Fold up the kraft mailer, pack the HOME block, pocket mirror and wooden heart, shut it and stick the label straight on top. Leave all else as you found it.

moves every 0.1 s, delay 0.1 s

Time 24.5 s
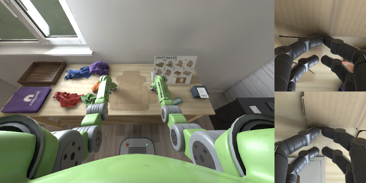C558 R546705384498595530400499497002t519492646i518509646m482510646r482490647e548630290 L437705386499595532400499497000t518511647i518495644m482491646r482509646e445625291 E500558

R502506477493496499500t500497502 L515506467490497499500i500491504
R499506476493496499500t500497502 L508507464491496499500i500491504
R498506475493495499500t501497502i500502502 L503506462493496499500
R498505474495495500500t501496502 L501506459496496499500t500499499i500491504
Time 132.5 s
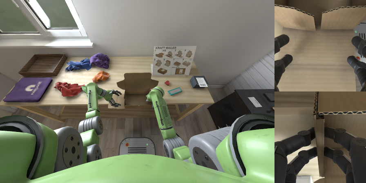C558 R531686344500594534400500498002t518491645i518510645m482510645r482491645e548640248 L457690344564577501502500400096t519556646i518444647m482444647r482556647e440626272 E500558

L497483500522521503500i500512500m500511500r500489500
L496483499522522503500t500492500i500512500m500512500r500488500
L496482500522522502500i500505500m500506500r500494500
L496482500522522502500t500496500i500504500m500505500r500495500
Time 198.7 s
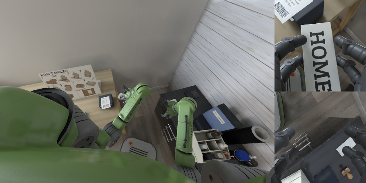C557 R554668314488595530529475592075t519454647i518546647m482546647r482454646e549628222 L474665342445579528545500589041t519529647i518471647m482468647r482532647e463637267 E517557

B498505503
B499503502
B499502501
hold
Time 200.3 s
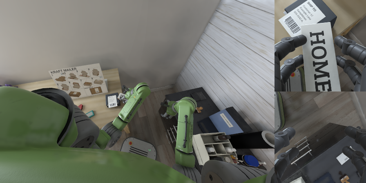C557 R554668314487595530529475592075t519454647i518546647m482546647r482454646e549628222 L473665342445579528545500589041t519529647i518471647m482468647r482532647e463637266 E517557

B496508506
B497508505
B498507504
B498505503
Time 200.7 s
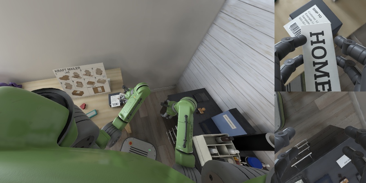C557 R554668314488595530529475592075t519454647i518546647m482546647r482454646e549628222 L473665342445579528545500589041t519529647i518471647m482468647r482532647e463638267 E517557

B498504502
hold
hold
B500501501
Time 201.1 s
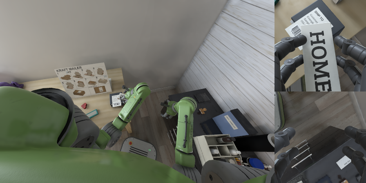C557 R554668314488595530529475592075t519454647i518546647m482546647r482454646e549628222 L474665342445579528545500589041t519529647i518471647m482468647r482532647e463637266 E517557

B499502502
B498504502
B498505503
B498506504
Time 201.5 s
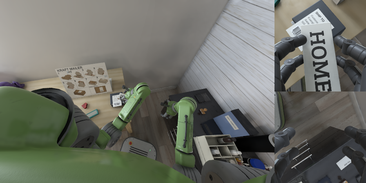C557 R554668314487595530529475592075t519454647i518546647m482546647r482454646e548628222 L473665342445578528545500589041t519529647i518471647m482468647r482532647e462637266 E517557

B497507505
B496509505
B496509505
B496509506
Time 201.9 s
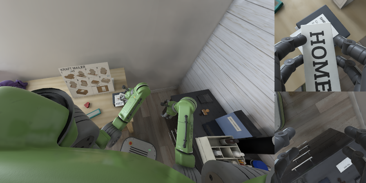C557 R554668314487595530529475592075t519454647i518546647m482546647r482454646e549628222 L473665342445579528545500589041t519529647i518471647m482468647r482532647e463637266 E517557

B496510506
B496510506
B497509506
B497508505
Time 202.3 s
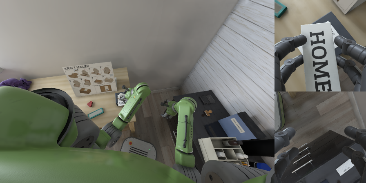C557 R554668314488595530529475592075t519454647i518546647m482546647r482454646e549628222 L473665342445579528545500589041t519529647i518471647m482468647r482532647e463637267 E517557

B497508505
B497508504
B497506504
B498505503
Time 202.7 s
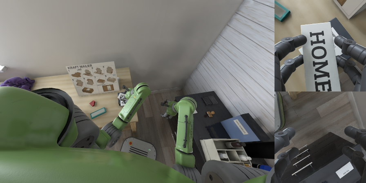C557 R554668314488595530529475592075t519454647i518546647m482546647r482454646e549628222 L473665342445579528545500589041t519529647i518471647m482468647r482532647e463637266 E517557

hold
B500502501
hold
B499501501
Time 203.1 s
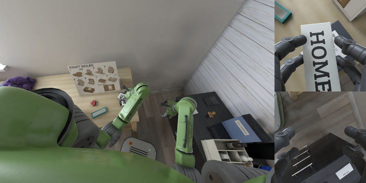C557 R554668314488595530529475592075t519454647i518546647m482546647r482454646e549628222 L473665342445579528545500589041t519529647i518471647m482468647r482532647e463637266 E517557

B498503501
B498505503
B498506504
B497506504
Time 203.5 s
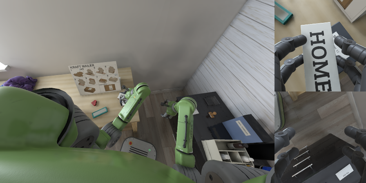C557 R554668314487595530529475592075t519454647i518546647m482546647r482454646e549628222 L473665342445578528545500589041t519529647i518471647m482468647r482532647e462637267 E517557

B497508504
B497509505
B496509506
B496509506
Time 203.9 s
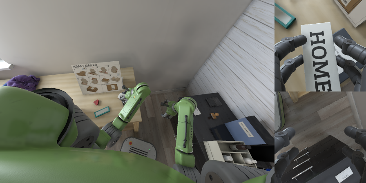C557 R554668314487595530529475592075t519454647i518546647m482546647r482454646e549628222 L473665342445579528545500589041t519529647i518471647m482468647r482532647e463637267 E517557

B496510506
B496510506
B496509506
B497508505
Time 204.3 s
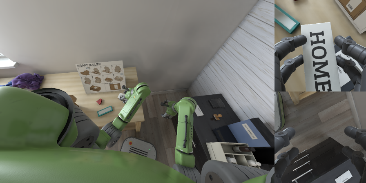C557 R554668314488595530529475592075t519454647i518546647m482546647r482454646e549628222 L473665342445579528545500589041t519529647i518471647m482468647r482532647e463637267 E517557

B497508504
B497507504
B498505504
B499504503
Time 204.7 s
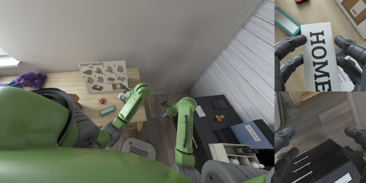C557 R554668314488595530529475592075t519454647i518546647m482546647r482454646e549628222 L473665342445579528545500589041t519529647i518471647m482468647r482532647e463637266 E517557

hold
hold
B499501500
B499502501
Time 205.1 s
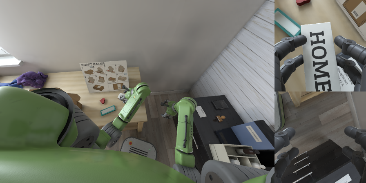C557 R554668314488595530529475592075t519454647i518546647m482546647r482454646e549628222 L474665342445579528545500589041t519529647i518471647m482468647r482532647e463637266 E517557

B498504502
B498505504
B497507504
B497507505
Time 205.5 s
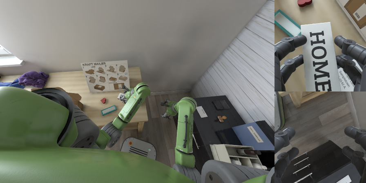C557 R554668314487595530529475592075t519454647i518546647m482546647r482454646e549628222 L473665342445579528545500589041t519529647i518471647m482468647r482532647e463637267 E517557

B497508505
B497509506
B496510505
B496510506
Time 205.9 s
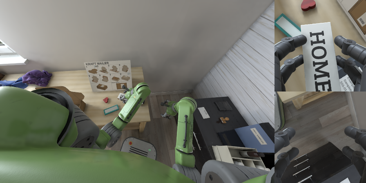C557 R554668314487595530529475592075t519454647i518546647m482546647r482454646e549628222 L473665342445579528545500589041t519529647i518471647m482468647r482532647e463637267 E517557

B496510506
B496509506
B496508505
B497508505
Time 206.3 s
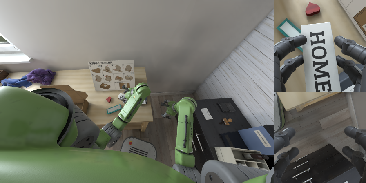C557 R554667314488595530529475592075t519454647i518546647m482546647r482454646e550628222 L474665342445579528545500589041t519529647i518471647m482468647r482532647e463637266 E517557

B497507504
B498506504
B498505503
hold
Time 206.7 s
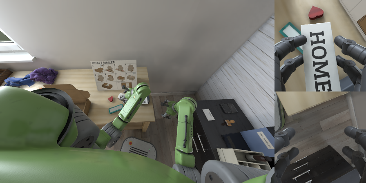C557 R554668314488595530529475592075t519454647i518546647m482546647r482454646e549628222 L473665342445579528545500589041t519529647i518471647m482468647r482532647e463637266 E517557

B499501501
hold
B499502501
B499503501
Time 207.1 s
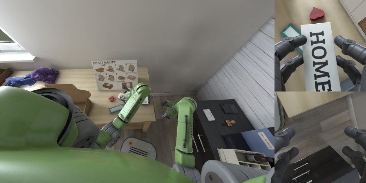C557 R554668314488595530529475592075t519454647i518546647m482546647r482454646e549628222 L473665342445579528545500589041t519529647i518471647m482468647r482532647e463637266 E517557

B499505503
B498506504
B497507504
B496508504
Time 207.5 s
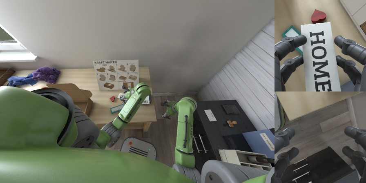C557 R554668314487595530529475592075t519454647i518546647m482546647r482454646e549628222 L473665342445579528545500589041t519529647i518471647m482468647r482532647e463637266 E517557

B496509505
B496509506
B497509506
B497510506
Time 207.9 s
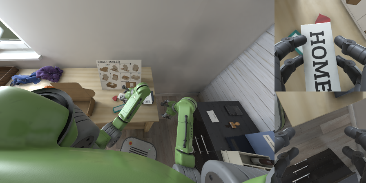C557 R554667314488595530529475592075t519454647i518546647m482546647r482454646e549628222 L473665342445579528545500589041t519529647i518471647m482468647r482532647e463638267 E517557

B496510506
B496509506
B497508505
B497508504
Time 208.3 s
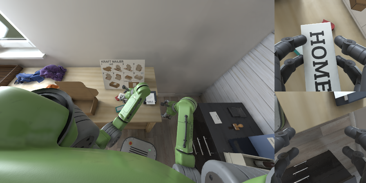C557 R554668314488595530529475592075t519454647i518546647m482546647r482454646e549628222 L473665342445579528545500589041t519529647i518471647m482468647r482532647e463637266 E517557

B497507504
B498505504
B499503503
B499502501
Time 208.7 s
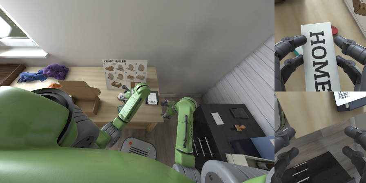C557 R554667314488595530529475592075t519454647i518546647m482546647r482454646e549628222 L474665342445579528545500589041t519529647i518471647m482468647r482532647e463637267 E517557

hold
B499501501
B499502502
B499504502
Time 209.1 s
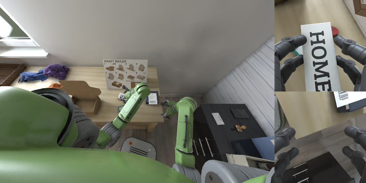C557 R554668314487595530529475592075t519454647i518546647m482546647r482454646e549628222 L473665342445579528545500589041t519529647i518471647m482468647r482532647e462637266 E517557

B498506503
B497507504
B497508505
B497508505
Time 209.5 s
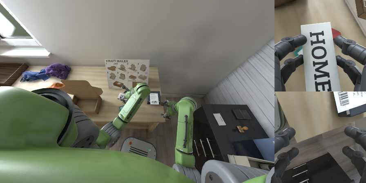C557 R554668314487595530529475592075t519454647i518546647m482546647r482454646e549628222 L473665342445579528545500589041t519529647i518471647m482468647r482532647e463637266 E517557

B496509505
B496509506
B496510506
B496510506
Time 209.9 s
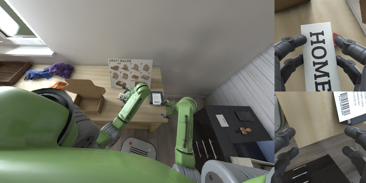C557 R554668314487595530529475592075t519454647i518546647m482546647r482454646e549628222 L473665342445579528545500589041t519529647i518471647m482468647r482532647e463637267 E517557

B496509505
B497508505
B497508505
B497507505
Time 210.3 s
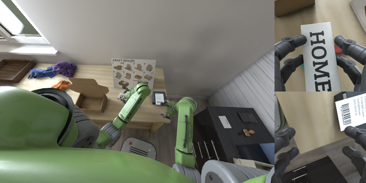C557 R554667314488595530529475592075t519454647i518546647m482546647r482454646e550628222 L474665342445579528545500589041t519529647i518471647m482468647r482532647e463637267 E517557

B498506504
B498505503
hold
hold
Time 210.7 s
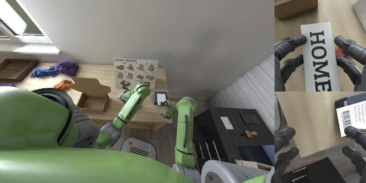C557 R554668314488595530529475592075t519454647i518546647m482546647r482454646e549628222 L473665342445579528545500589041t519529647i518471647m482468647r482532647e463637266 E517557

B500501500
B499502501
B499503502
B498504503
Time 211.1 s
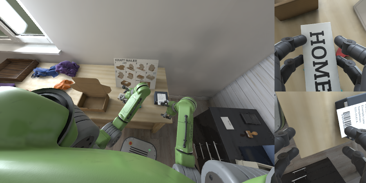C557 R554668314487595530529475592075t519454647i518546647m482546647r482454646e548628222 L473665342445579528545500589041t519529647i518471647m482468647r482532647e462637266 E517557

B498506504
B497508504
B497509505
B496509506
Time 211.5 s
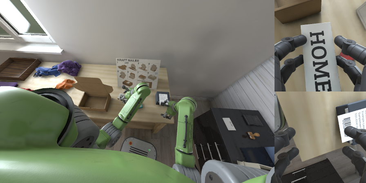C557 R554668314487595530529475592075t519454647i518546647m482546647r482454646e549628222 L473665342445579528545500589041t519529647i518471647m482468647r482532647e463637266 E517557

B496509506
B496509506
B496509506
B496509506
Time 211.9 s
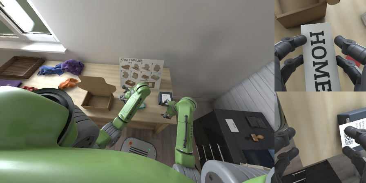C557 R554668314488595530529475592075t519454647i518546647m482546647r482454646e549628222 L473665342445579528545500589041t519529647i518471647m482468647r482532647e463637267 E517557

B497509505
B497509505
B497508504
B497506504
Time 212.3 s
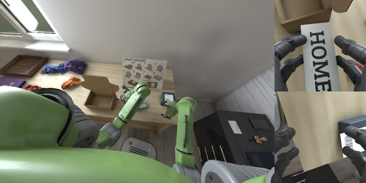C557 R554668314488595530529475592075t519454647i518546647m482546647r482454646e549628222 L473665342445579528545500589041t519529647i518471647m482468647r482532647e463637266 E517557

B498505503
B499504502
hold
hold
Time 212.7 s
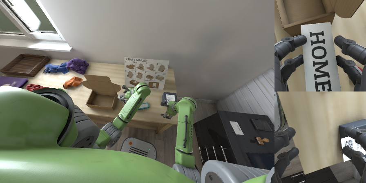C557 R554667314488595530529475592075t519454647i518546647m482546647r482454646e549628222 L474665342445579528545500589041t519529647i518471647m482468647r482532647e463638267 E517557

B499501501
B499502502
B499503502
B498504503
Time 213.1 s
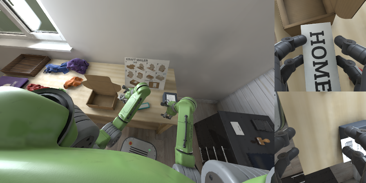C557 R554668314487595530529475592075t519454647i518546647m482546647r482454646e548628222 L473665342445579528545500589041t519529647i518471647m482468647r482532647e462637266 E517557

B497506503
B497507504
B497508505
B496509506
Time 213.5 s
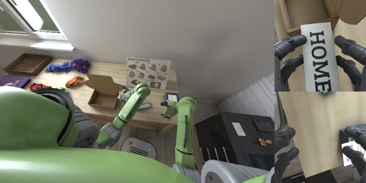C557 R554668314487595530529475592075t519454647i518546647m482546647r482454646e549628222 L473665342445579528545500589041t519529647i518471647m482468647r482532647e463637267 E517557

B496510506
B496511507
B495512507
B495513508
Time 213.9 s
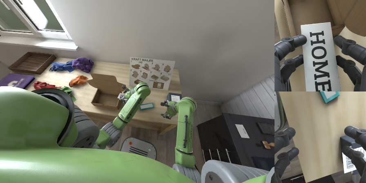C557 R554668314487595530529475592075t519454647i518546647m482546647r482454646e549628222 L473665342445579528545500589041t519529647i518471647m482468647r482532647e463637267 E517557

B495514508
B494514509
B493515509
B494515509
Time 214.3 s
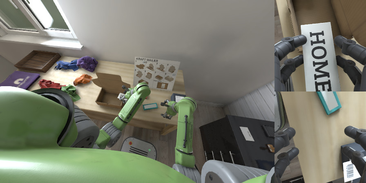C557 R554668314488595530529475592075t519454647i518546647m482546647r482454646e550628222 L473665342445579528545500589041t519529647i518471647m482468647r482532647e463637266 E517557

B494516509
B493516510
B493516510
B494516510
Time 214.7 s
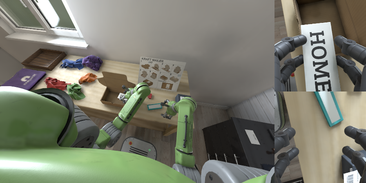C557 R554668314487595530529475592075t519454647i518546647m482546647r482454646e550628222 L473665342445579528545500589041t519529647i518471647m482468647r482532647e463637267 E517557

B494517510
B493517510
B493516510
B493516510
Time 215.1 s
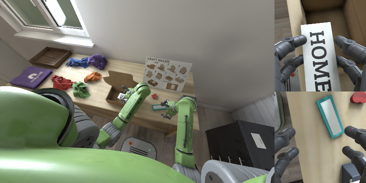C557 R554668314488595530529475592075t519454647i518546647m482546647r482454646e550628222 L473665342445579528545500589041t519529647i518471647m482468647r482532647e464637266 E517557

B494516510
B494515510
B494514509
B494514509
